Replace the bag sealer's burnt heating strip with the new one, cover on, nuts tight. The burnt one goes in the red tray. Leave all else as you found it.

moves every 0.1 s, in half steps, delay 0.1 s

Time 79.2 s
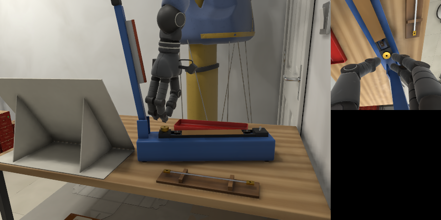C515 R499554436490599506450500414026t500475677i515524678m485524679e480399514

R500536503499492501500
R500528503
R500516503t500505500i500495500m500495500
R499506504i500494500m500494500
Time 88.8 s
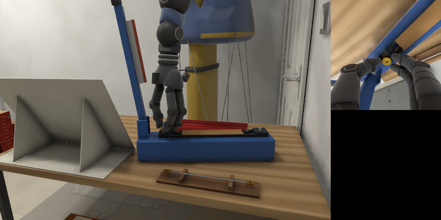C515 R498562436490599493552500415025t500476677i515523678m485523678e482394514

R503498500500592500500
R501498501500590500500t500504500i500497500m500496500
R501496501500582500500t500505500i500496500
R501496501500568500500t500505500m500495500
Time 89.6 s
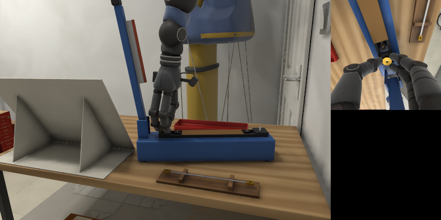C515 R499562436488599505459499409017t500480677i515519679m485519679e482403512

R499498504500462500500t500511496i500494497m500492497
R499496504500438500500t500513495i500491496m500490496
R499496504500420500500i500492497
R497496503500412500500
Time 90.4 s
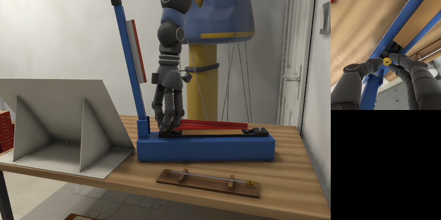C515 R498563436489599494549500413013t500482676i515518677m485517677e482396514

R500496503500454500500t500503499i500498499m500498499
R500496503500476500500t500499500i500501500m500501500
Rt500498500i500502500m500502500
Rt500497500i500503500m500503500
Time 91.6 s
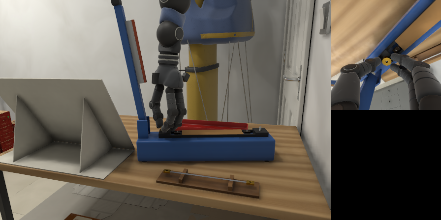C515 R498562436490599493553500415024t500476676i515522677m485523678e482395514

R503498500500592500500i500501501
R504496501500590500500t500504501i500498501m500497501
R501496501499582501500t500505500i500496500m500496500
R500496503499568501500t500505500i500495500m500496500
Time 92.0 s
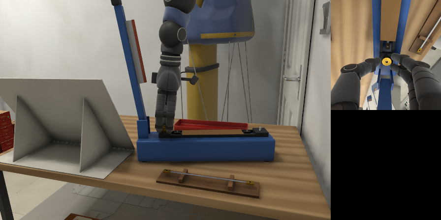C515 R499562436488599501495500400024t500476677i515523678m485523678e482401513

R500496503500546500500t500506500i500499500m500495500
R500496503500522500500t500501500i500501500m500495500
R500496503500504500500t500503499i500498500m500499500
R500498503500488500500t500507497i500494498m500496498
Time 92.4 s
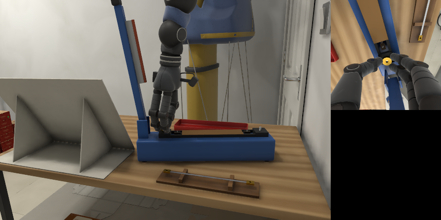C515 R499562436489599505460500409017t500480677i515521678m485519679e482403512

R499498504500462500500i500493498
R499496504500438500500i500495498
R499496504500422500500t500507497i500496499m500496498
R499496504500412500500t500508497i500495499m500495498
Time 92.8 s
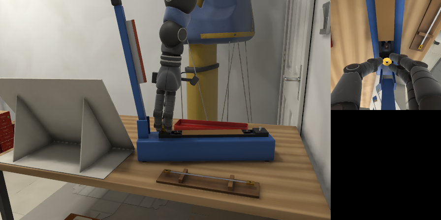C515 R499563436488599501492500400014t500481677i515518677m485518678e482401512

R497496503500410500500t500509496i500494498m500494498
R497496503500412500500t500511496i500494498m500493498e500488503
R497496503500420500500t500512495i500493497m500493497
R497496503500432500500t500509497i500495498m500494498
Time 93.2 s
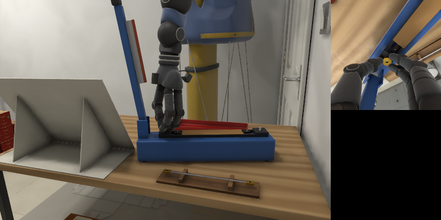C515 R498563436490599493555500417013t500482676i515517677m485517677e482396514

R500496503500454500500t500503499i500498499m500498499
R500494503500476500500t500499500i500501500m500501500
R500496503500490500500t500498500i500502500m500503500
Rt500497500i500504500m500504500
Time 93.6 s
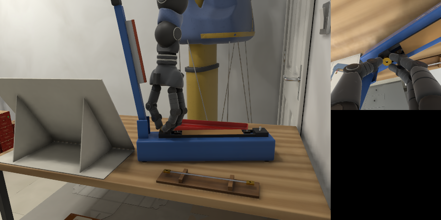C515 R498562436492599491578500437015t500480677i515518677m485518677e482393514

R500496503t500497500
Ri500503500
R500496503t500498499m500502500
Rt500498500i500502501
hold
Rm500501501
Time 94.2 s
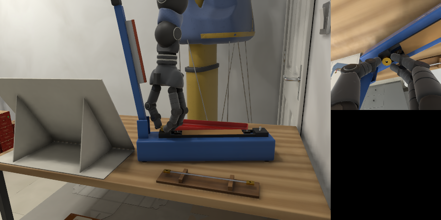C515 R498562436492599491578500437024t500476676i515523678m485522677e482393514

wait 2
R500496503499534499500
R503496503499570499500
R503496503500586500500
R503498503500590500500
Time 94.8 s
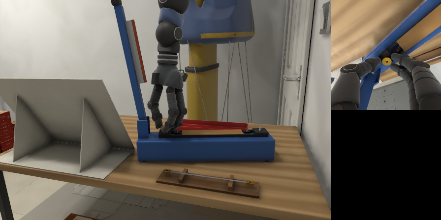C515 R498562436491599492559499419025t500475677i515523678m485523678e482394514

R503498500500592500500
R501496501500590500500t500504500i500496500m500495500
R500496503500582500500t500505500i500495500m500494500
R501498501499570501500t500505500i500495500m500494500
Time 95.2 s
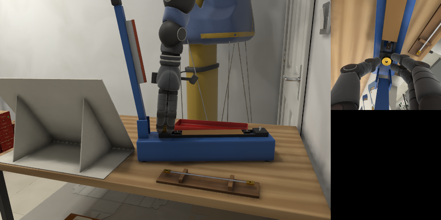C515 R498562436488599500495500400024t500476677i515523678m485523678e481400513

R501496501500546500500t500505500i500495500m500494500
R500496503500522500500t500503499i500499500m500497499
R499498504500504500500t500506497i500496498m500494497
R499498504500488500500t500508496i500495497m500493496
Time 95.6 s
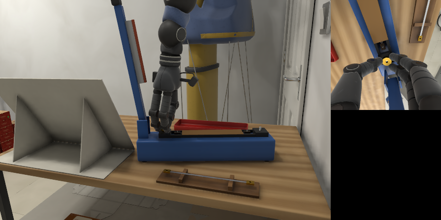C515 R499562436489599505459500409015t500480677i515518678m485518679e482403512

R499496504500462500500m500493497
R499496504501438501500t500509497i500493498m500492498
R499494504500420503500m500492498
R499494504500412500500t500511496i500492498m500491497
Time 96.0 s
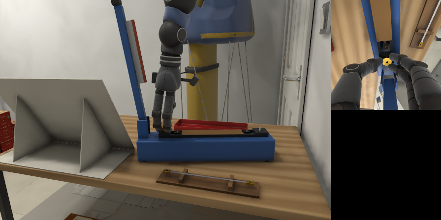C515 R499563436488599502484500401014t500481676i515517677m485517678e482402512

R497496506500410500500t500512495m500490496
R496496504500412500500i500492497e500488503
R497496503500420500500
R497496503500432500500t500509497i500494498m500493498
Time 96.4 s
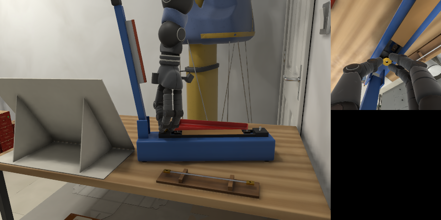C515 R498563436489599494549500413013t500481676i515517677m485517678e482396514

R500494503500454500500t500503499i500498499m500498499
R500494503500476500500t500499500i500501500m500501500
R500496503500490500500t500498500i500502500m500502500
Rt500497500i500504500m500503500
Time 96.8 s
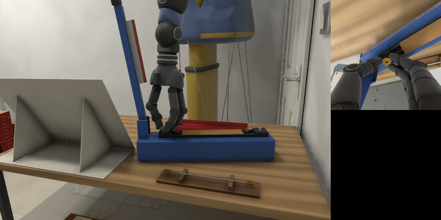C515 R498562436492599491577500436015t500480676i515517677m485517678e482393514

Rt500497500i500504500m500504500
hold
hold
R500496503499506499500i500501500m500502500
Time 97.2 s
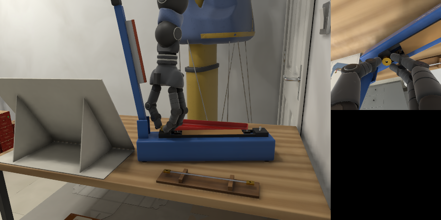C515 R498562436492599490578500437022t500477676i515521678m485521678e482393514

R500496503499536499500t500499500i500501500m500502500
R501496501500566500500
R503498503500584500500
R503498503500590500500
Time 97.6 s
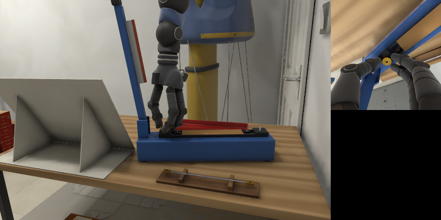C515 R498562436490599492559500419024t500476676i515523678m485523678e482395514

R503498503500592500500
R501496501500590500500t500504500i500497500m500495500
R501496501500582500500t500505500i500496500
R501496501500570500500m500495500
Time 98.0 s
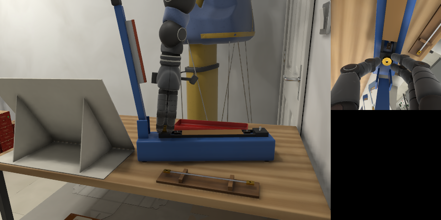C515 R498562436488599501495500400024t500476676i515522678m485523678e482401513

R500496503499546501500t500505500i500496500m500494500
R500496503499522501500t500501500i500501500m500498499
R500496503500502500500t500505498i500497499m500495498
R500498503500488500500t500509496i500494498m500492497
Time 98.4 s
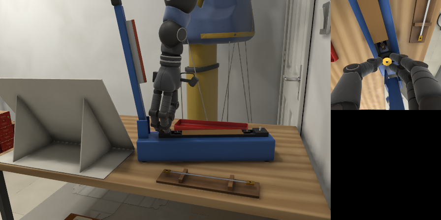C515 R499562436488599505459499409017t500480677i515520678m485519679e482403512

R499498504500462500500m500493497
R499496504500438500500i500494498m500493497
R499496504500422500500t500508497i500494498m500493497
R497496503500412500500t500510496m500492497
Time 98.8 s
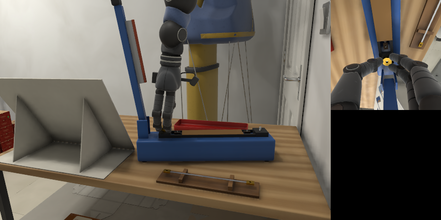C515 R499563436488599502485500401014t500481676i515518677m485517678e482401512

R497494503500410500500t500511496i500493498m500491497e500488503
R497494503500412500500t500512496
R497496503500418500500
R497496503500430500500t500509497i500495498m500494498
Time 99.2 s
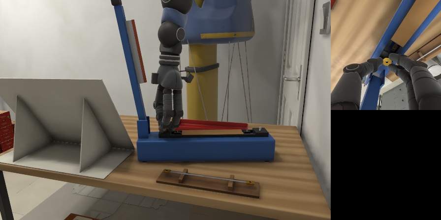C515 R498563436489599494549500413013t500481676i515517677m485517678e481396514

R500494503500454500500t500503499i500498499m500498499
R500496503500478500500t500499500i500501500m500501500
R500496503500492500500t500498500i500502500m500502500
Rt500497500i500503500m500503500
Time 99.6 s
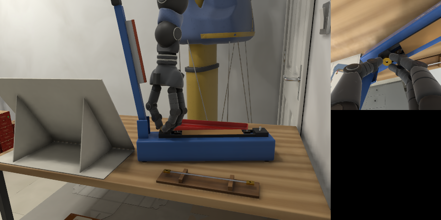C515 R498563436492599491577500436015t500480676i515518677m485518678e482393514

Rt500497500i500503500m500503500
R500496503i500503500
Rt500498500m500503500
hold
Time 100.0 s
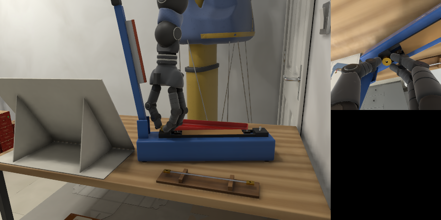C515 R498562436492599491578500437022t500477677i515522677m485521678e482393514

Rt500499500i500501501
Rt500499500i500501501
hold
Ri500501500
R500496503497506500500
R500496503497534500500
R503496503500566500500
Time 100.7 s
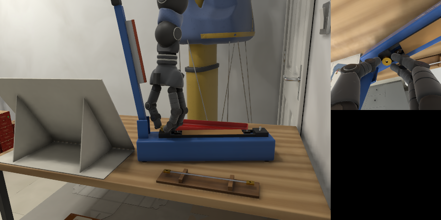C515 R498562436491599490574500433025t500475677i515523678m485523678e482392515

R503498503501584499500
R503498503500590500500
R503498500500592500500
R501496501500590500500t500504500i500496500m500496500
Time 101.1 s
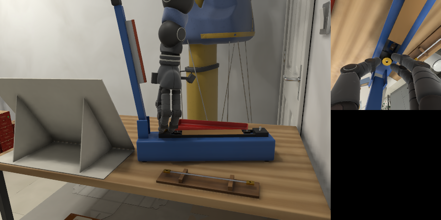C515 R498562436488599497520500402025t500475677i515524678m485523678e482398514

R500496503499582501500t500505500i500495500m500495500
R503496503499570501500t500505500i500495500
R501496501500546500500t500505500i500495500m500495500
R500498503500524500500t500502499i500499499m500498499
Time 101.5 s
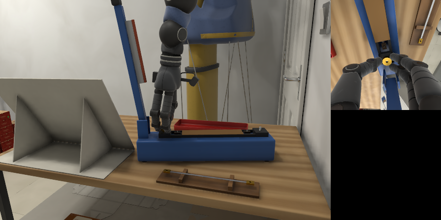C515 R499562436488599504464500407017t500480677i515519678m485520678e482403512

R500498503500504500500t500506497i500496498m500495498
R500496503500486500500t500510496i500493497m500492497
R499496504500462500500t500507497i500494498m500494498
R499496504500438500500t500507497m500494498
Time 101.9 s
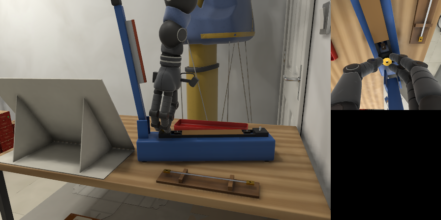C515 R499563436488599504466500406014t500481676i515518677m485518678e482403512

R499496504500420500500t500508497i500494498
R499496504500412500500t500509497i500493498m500493498e500488503
R497496503500410500500t500511496m500492497
R497496503500410500500i500492498
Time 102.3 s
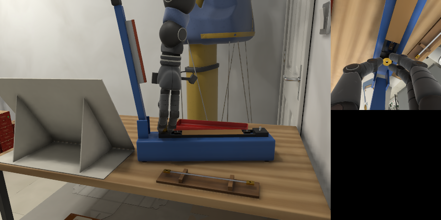C515 R498563436488599497525500403013t500481676i515517677m485517677e482399513

R497494503500418500500m500492497
R497496503500432500500t500509497i500494498m500494498
R499496501500454500500t500503499i500498499m500498499
R500496503500476500500t500499500i500501500m500501500
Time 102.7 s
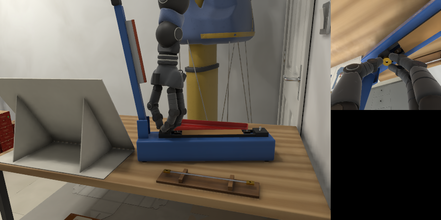C515 R498563436491599491573500432013t500481676i515517678m485517677e482394514

R500496503t500498500i500503500m500502500
Rt500497500i500504500m500504500
hold
hold
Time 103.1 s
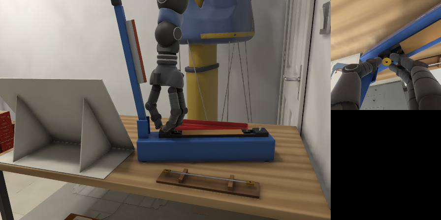C515 R498562436492599491578500437019t500478676i515520678m485520677e482393514

Rt500499500i500502500m500502500
R500496503499506499500t500498500
R500496503499534499500i500502500m500502500
R501496504500566500500
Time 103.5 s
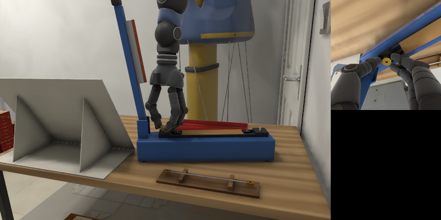C515 R498562436492599491574500433023t500476676i515522678m485522677e482392514

R503498503500584500500
R503498500500590500500
R503498500500592500500
R503496503500590500500t500504500i500497500m500497500
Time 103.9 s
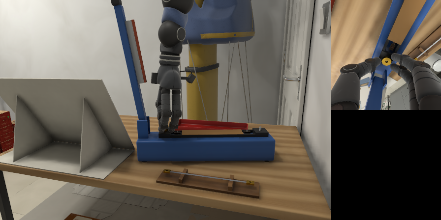C515 R498562436488599497520500402025t500475676i515523678m485523678e482398513

R500496503500582500500t500505500i500496500
R501496501499570501500m500496500
R500496503499546501500t500505500i500496500m500496500
R500496503500522500500t500499500i500496500
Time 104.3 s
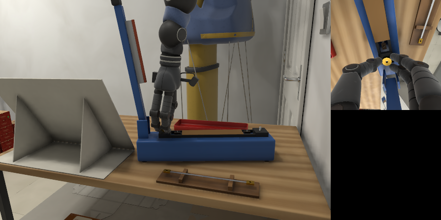C515 R499562436488599504464499407018t500479677i515520678m485520678e482403512

R500496503500504500500t500501499i500501500m500501500
R500496503500488500500t500506498i500497499m500497499
R499498504500462500500t500511496i500494498m500494498
R499496504500438500500t500513495i500491497m500491497
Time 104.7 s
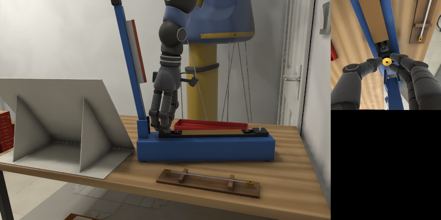C515 R499562436488599504466500406017t500480676i515520678m485519678e482403512

R499496504500420500500e500496500
R497496503500412500500i500492497m500492497
R497496503500410500500t500511496
R497496503500410500500t500512496
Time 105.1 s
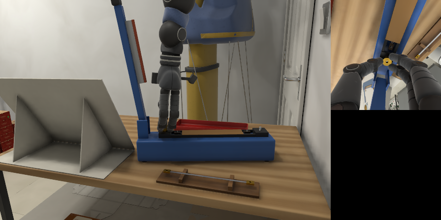C515 R498563436488599497525500403013t500482676i515517677m485517677e481399513

R497494503500418500500
R497496503500432500500t500509497i500495498m500495498
R499496501500454500500t500503499i500498500m500498500
R500496503500476500500t500499500i500501500m500501500
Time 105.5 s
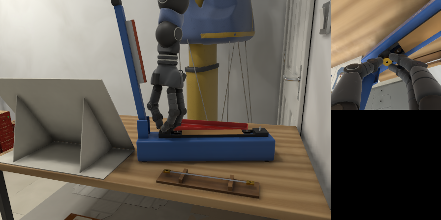C515 R498563436491599491573500432013t500482676i515517677m485518677e482394514

R501496501t500498500i500502500m500502500
R501496501499498499500t500497500i500503500m500503500
R500496503i500503500m500503500
Rm500502500
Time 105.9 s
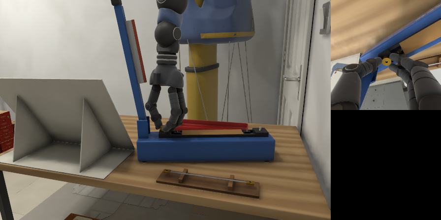C515 R498562436492599490578500437019t500478677i515520677m485520677e482393515

hold
Rt500498500i500501500m500501500
Ri500502501
Rt500498500m500502501
hold
Ri500501500
R500496503500506500500
R500496503500536500500
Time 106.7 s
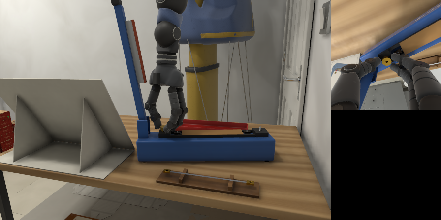C515 R498562436493599490578500437025t500476677i515523678m485523678e482392515

R503496503500568500500
R503498503500584500500
R503498503500590500500
R501498501500592500500
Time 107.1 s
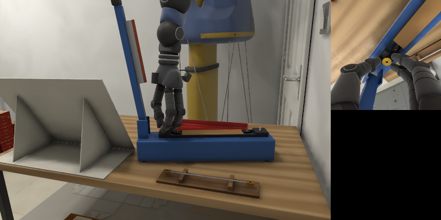C515 R498562436489599494544500410025t500475677i515523678m485523678e481396514

R503496500499592501500t500504500i500496500m500495500
R501496501499582501500t500505500i500495500
R501496501500570500500t500505500i500495500m500494500
R500496503500546500500t500505500i500495500m500494500
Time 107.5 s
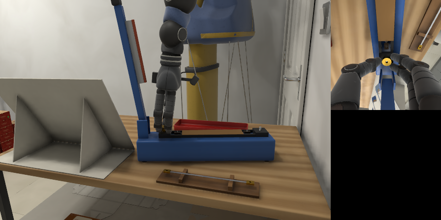C515 R499562436488599502479499402019t500478677i515520678m485520678e482402513

R500496503500524500500t500499500i500501500m500498500
R500496503500504500500t500504498i500497499m500496498
R500498503500486500500t500509496i500493497m500493496
R499498504500460500500t500513495i500490496m500491496
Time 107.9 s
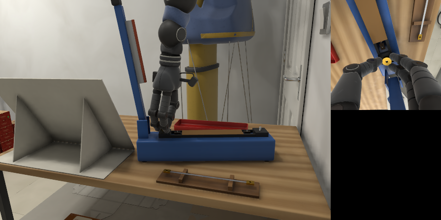C515 R499562436489599505458500409016t500479677i515519678m485518679e482403512

R499496504500438500500
R499494504500422500500
R499494504500412500500e500488503
R499496504500408500500
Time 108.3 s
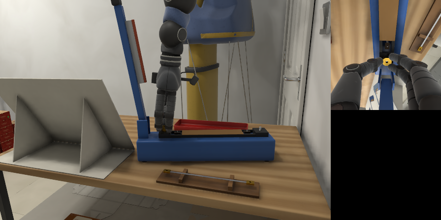C515 R498562436488599500499500400013t500481676i515517677m485516677e482400513

R499496504500410500500
R497494503500418500500
R497496503500430500500t500509497i500494498m500494498
R500496503500454500500t500503499i500498499m500498499
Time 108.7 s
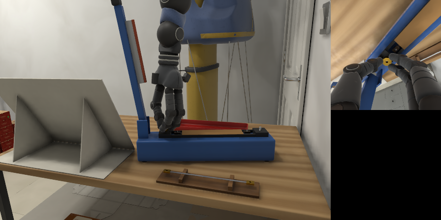C515 R498563436490599493561500421013t500481676i515517677m485516677e482395514

R500494503499476501500t500499500i500501500m500501500
Rt500498500i500502500m500502500
R500496503499498499500t500497500i500503500m500503500
Rt500497500i500503500m500504500
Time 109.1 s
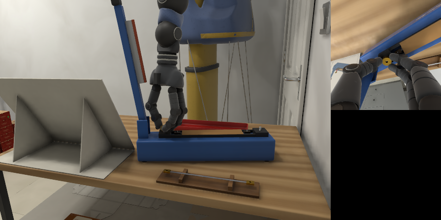C515 R498562436491599490578500437016t500479676i515519677m485518678e482392514

R500496503500500500500i500503500
Rm500503500
R500496503500506500500t500499500i500502500m500502500
R500496503500536500500t500499500m500502500
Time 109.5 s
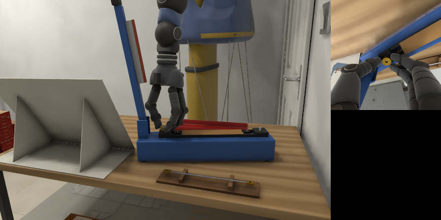C515 R498562436492599490578500437022t500476676i515522677m485521678e482392514

R501498504500568500500
R503498503499584499500
R503498503499590499500
R501496501500592500500
